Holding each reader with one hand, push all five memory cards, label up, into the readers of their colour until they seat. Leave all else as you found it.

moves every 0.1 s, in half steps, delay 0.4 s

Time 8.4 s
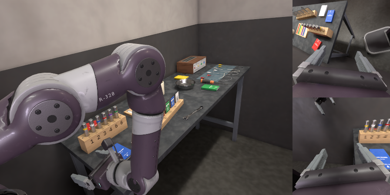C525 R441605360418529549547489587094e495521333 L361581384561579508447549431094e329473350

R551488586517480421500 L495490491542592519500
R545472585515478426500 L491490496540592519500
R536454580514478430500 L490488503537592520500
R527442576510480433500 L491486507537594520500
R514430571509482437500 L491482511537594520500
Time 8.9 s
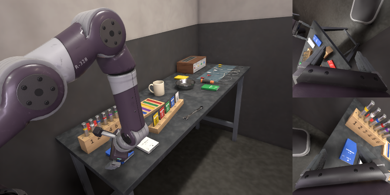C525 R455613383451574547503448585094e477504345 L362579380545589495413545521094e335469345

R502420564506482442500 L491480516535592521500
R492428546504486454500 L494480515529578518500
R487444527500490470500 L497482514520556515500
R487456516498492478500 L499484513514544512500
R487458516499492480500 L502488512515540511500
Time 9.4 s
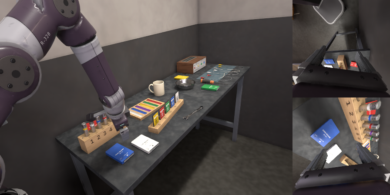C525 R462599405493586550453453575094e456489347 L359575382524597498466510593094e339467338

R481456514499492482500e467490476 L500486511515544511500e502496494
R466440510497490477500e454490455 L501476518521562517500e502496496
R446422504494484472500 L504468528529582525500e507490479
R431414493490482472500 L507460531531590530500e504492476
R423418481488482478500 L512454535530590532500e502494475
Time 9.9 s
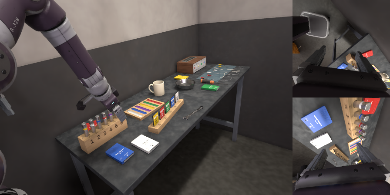C525 R459585412511586550435468569094e443480343 L359571386512599507518491598094e341465334

R413426469483478484500 L517452537529590534500e502496475
R410432461480478490500 L522450537529584534500
R425448461483480493500 L519456527524566527500
R446466467488484497500 L515468515518544520500
R469482481491492501500 L510482508511524511500
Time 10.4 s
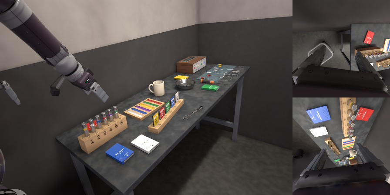C525 R442563411524585547420490559094e429473330 L361561395500596528586485549094e342463328

R489494491 L503492503503510503500
hold
hold
hold
hold
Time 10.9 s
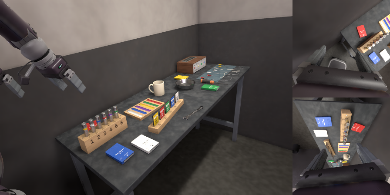C525 R427553403522589540412500548094e424468320 L365553401499590544600500503094e342462323

L502498496
hold
R500498496
hold
hold
L499498497
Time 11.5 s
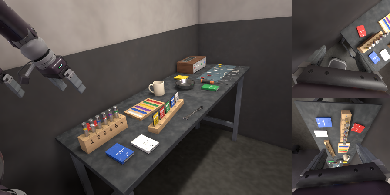C525 R427553403522589540412500548094e424468320 L365553401499590543600500502094e342462323

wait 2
B500498501
B500494503
B500487505
R504498495500498500500 B500479508
B501472511
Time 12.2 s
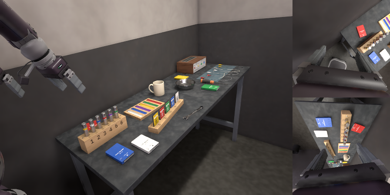C525 R427553403522589540412500548094e424467320 L365553401499590543600500502094e342462323

R508498497 B501466514
B501460516
B502454518
B502449521
B502444523
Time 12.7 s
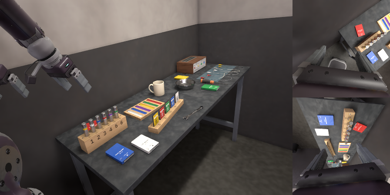C525 R434553402520589540411500545094e432467320 L372553399498590543600500506094e350462321

B502440524
B502436525
B502434526
B503432527
B503430528
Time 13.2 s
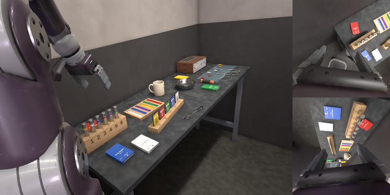C525 R452553403517589542407500537094e455467320 L391553395495590543599499513094e373462315

B503429529
B503430528
B502431528
B502433527
B503435526
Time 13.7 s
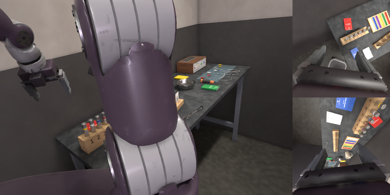C525 R477553406513589543404500527094e489467324 L417553391490590542597500524094e407462311

B503438525
B502441524
B501445522
B501451520
B502456517
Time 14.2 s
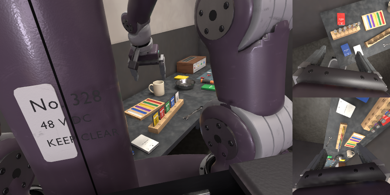C525 R502553411508589544401500517094e522467331 L443553390486590541594500534094e443462309

B501462515
B501468513
B501475510
B500482507
B500488505
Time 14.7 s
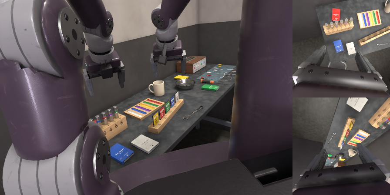C525 R520553417504589545400500509094e547467339 L463553392482590540591500541094e470462311

hold
B501495503
B504489506
B507480511
B510472516
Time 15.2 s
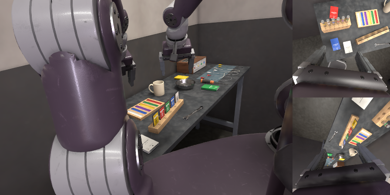C525 R526553419503589545400500506094e557467343 L470553392481590539590500544094e481462312

B512464521
B515457524
B517451527
B519446531
B521442533
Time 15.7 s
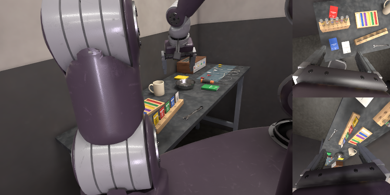C525 R529553425501589545400500502094e563467349 L475553395480590538588499548094e488462315

B522439535
B522437536
B523436536
B523437536
B523438536
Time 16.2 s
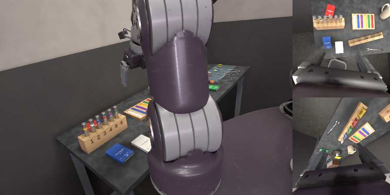C525 R540553442496589545400500491094e581467369 L489553406476590536582499557094e510462327

B522440534
B520444532
B518449530
B516454526
B514460522
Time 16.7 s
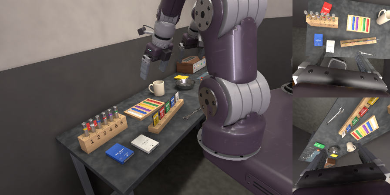C525 R549553464490589544403500477094e600467397 L504553422471590532573500568094e536462346

B511467519
B508475515
B506483510
B503492504
hold
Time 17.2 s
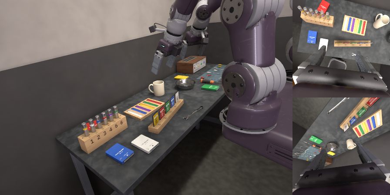C525 R554553481485589542406500467094e612467421 L513553435467590529566500575094e554462363

hold
hold
hold
L504500502499500502500
hold
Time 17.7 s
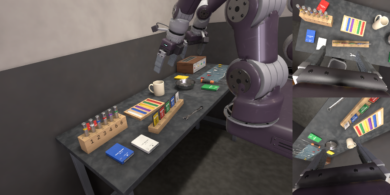C525 R555553485484589542406500465094e615467428 L515553437467590528564500577094e559462368

hold
hold
hold
R503508499e500510500 L503508499e500510500
R503522499e500524500 L503522499e500524500
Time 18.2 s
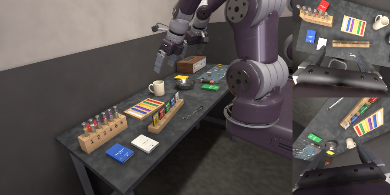C525 R555553485484589542406500465094e615467428 L515553437466590528564500577094e559462369

R501536498e500536500 L501536498e500536500
R501546498e497542501 L501546498e498542504
R501548498e497544501 L501548498e498542506
R501542498e499540502 L503542499e499540502
R503538499e500540500 L503540499e500540500
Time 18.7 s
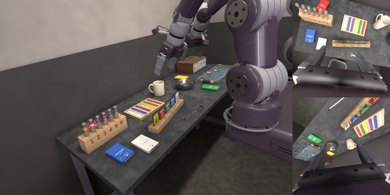C525 R555556485484589542406500465094e615470428 L515557437466590528564500577094e559464369

R503540497e500542500 L503540499e500540500
R502536496e500540500 L502536496e501540498
R501536498e500540500 L502536496e501540498
R503540499e500540500 L501538498e500540500
R503534499e503538499 L503534499e501540498
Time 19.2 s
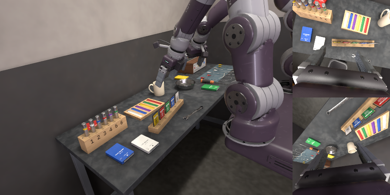C525 R555569485484589542406500465094e614482429 L515570437466590528564500577094e558476370

R501520498e505532498 L503520499e503534493
hold
hold
hold
hold
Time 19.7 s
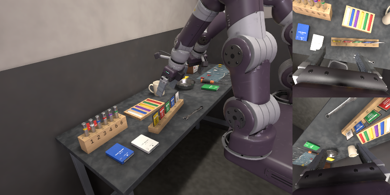C525 R555580485484589542406500465094e615493428 L515580437466590528564500577094e558487369

hold
R494504489502496501464 L487500499502498501500
R480510475502492501500 L470498499501494503500
R461518458504486502500 L448498496503490503500
R446526443506480502500 L425498497504488506500
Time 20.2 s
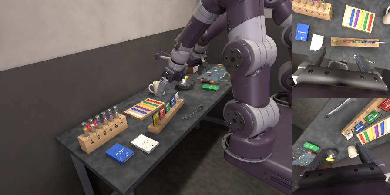C525 R555580485484589542406500465094e615495428 L515580437466590528564500577094e559489369

R436534430505476504500 L415498497504486506500
R430536424507474505500 L410498498504484506500
R427534420507472505500 L408496497503484508500
R429534419506470507500 L411494496503484508500
R432534422506472507500 L411494496503484508500
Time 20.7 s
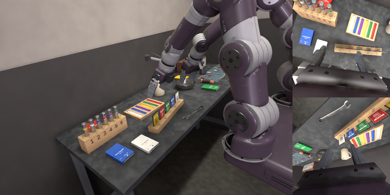C525 R545585474478587543412501453058e611496426 L501580437462588527558500582094e555490372

R435534426504472506500 L410496498504482510500
R439530432503472508500 L408496497504482510500
R443526438503472508500 L410494498503484508500
R449522445503472508500 L415494497503484508500
R457520452503476508500 L421494498503486510500
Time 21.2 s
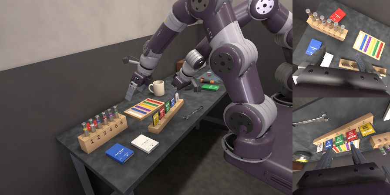C525 R525595453463583541427501432058e600502421 L476580437454586523545500590094e544494378

R471514464502484505500 L442494500501490507500
R485506479501490503500 L466496499500494504500
R493502491501494503500 L486494498500496504500
L496496500
hold
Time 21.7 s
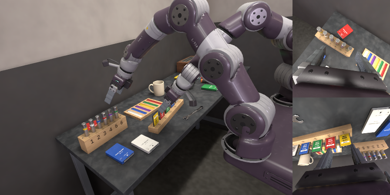C525 R511602438450580534445500417058e592510416 L452580436446582518531500595094e532501384

R503498499
hold
L503496499
hold
hold
hold
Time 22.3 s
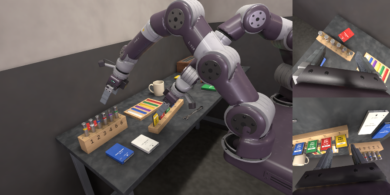C525 R509603436448579532448500415058e591511415 L449580436444581517529500596094e529503385

hold
R504498502 L504496500
L506496500
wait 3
R490512509
R478526517
R475532518 L503498499
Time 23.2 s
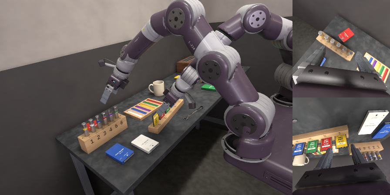C525 R509603436448579532448500415058e591511415 L449580436444581517529500596094e530503385

R476530516
R485524511
R491516507499500502500
R496508505
R499504502500500500460
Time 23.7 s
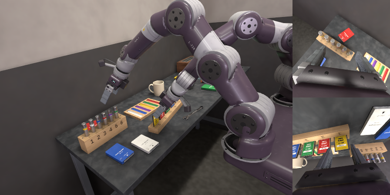C525 R504609439448579532448500415058e586516417 L449580436444581517529500596094e530502385

R500500500500498500460
R503498499500498500490
R503498499499500502490
R503498499499500502490
R503498499500500500500
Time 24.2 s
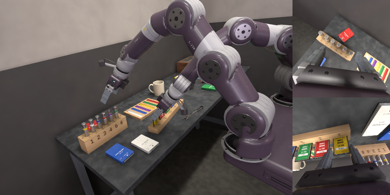C525 R501613441448579532448500415053e583520418 L449579436444581517529500596094e530502385

hold
hold
hold
R503490499
R503482499
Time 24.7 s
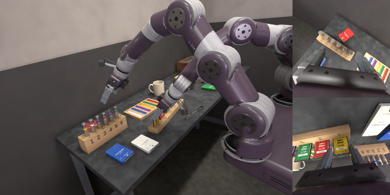C525 R501613441448579532448500415053e583520418 L449580436444581517529500596094e530502385

R504472500
R504462500
R507454499501500503500
R513450495503498503500
R525448486511492500500
R536446480522480498500
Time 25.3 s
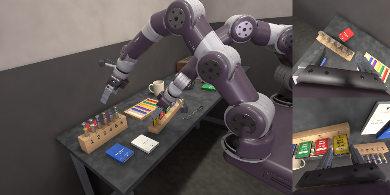C525 R501609441447579532448500415053e584518418 L449580436444581517529500596094e530502385

R539456484537462489500
R535470493548446479500
R526486506555438471500
R516498513561434467500
R513500516561434467500 L505502504
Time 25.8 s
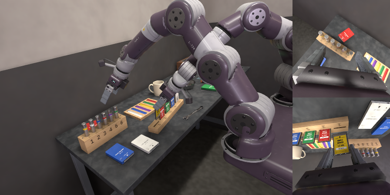C525 R506596438444575534455507411053e593509415 L449580436444581517529500596094e530502385

R515500517561436467500 L512504507501502498500
R517500516562436465500 L522512515498506495500
R515500515563436463500 L529520523497508492500
R515500517561438462500 L537528530497510490500
R515500517561440462500 L542534535496510490500
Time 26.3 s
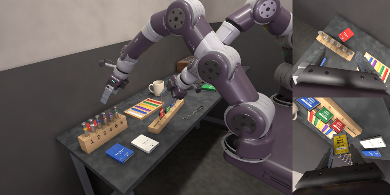C525 R512592439441571539518558421053e598505415 L449580436444581517529500596094e530503385

R515502515564438461500 L544536535496510490500
R514506514564438459500 L546536536496512490500
R514516514564442459500 L546536536496512488500
R512524513562444460500e476508505 L544534535496512488500e497512514
R510526513556446463500 L543534533496512490500
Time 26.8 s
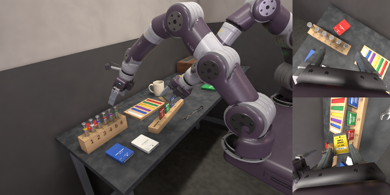C525 R515593444440567543572569492053e598504416 L457587443451586518536501593094e530505389

R511526511550454467500 L539532531496510490500
R510518508535470478500 L536526528495510491500
R507510503518484488500 L530520521495510491500
R504504500507494494500 L523514514497506492500
L514508508500504496500
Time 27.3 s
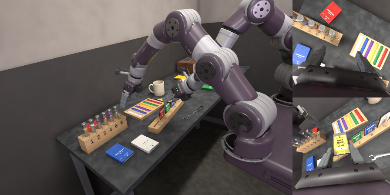C525 R518598448439563548573521565053e594505417 L469597453463591519546500589094e529509396

R503498499
hold
L503498499
hold
hold
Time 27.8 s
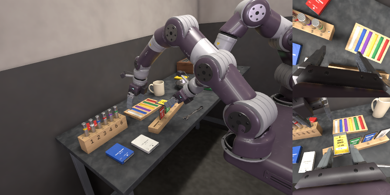C525 R519601449439562550563500578053e592507417 L475603459471594518552500585094e529513401

B502497500
B505492499
B508486498
B512480497
B515474496
B518469496
B521464495
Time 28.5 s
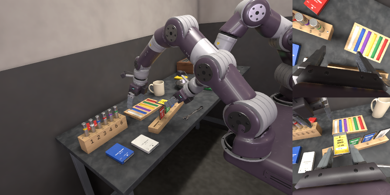C525 R520601450439562550563499578053e593507419 L476603460471594519553499585094e530513403

B524459495
B526455494
B528451493
B530448493
B532445493
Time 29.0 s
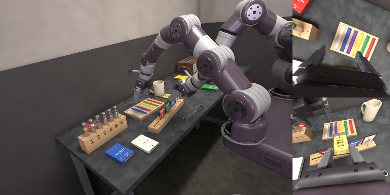C525 R528601469440562551564500577053e600507436 L484603479471594519554500584094e537513420

B533442492
B534441492
B535440492
B536439492
B536438492
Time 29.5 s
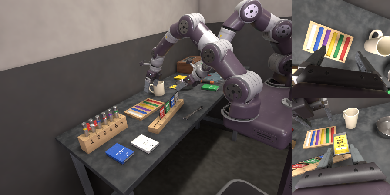C525 R542601501441562552566500575053e613507466 L498603512472594520556500583094e550513452

B535439491
B534440492
B533442492
B532444492
B531447493
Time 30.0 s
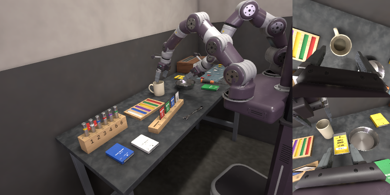C525 R560601539443562554568500573053e631507502 L517603552473594520559500581094e567513490

B529450494
B527453494
B525458494
B522463495
B519467495
